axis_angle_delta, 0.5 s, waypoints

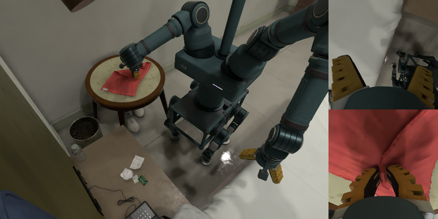R 217 -501 515, 0 -1 -100, -32 -95 1, 14. L 420 430 781, 0 0 -100, 0 -100 0, 87. Camera 877 382 1455, -47 -43 -77, -69 72 2

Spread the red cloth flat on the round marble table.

right position: -0.3 -0.8 2.4; rotation: 0.43 0.28 -0.86 0.8; gripper: 0.4
left position: 0.0 0.0 0.0
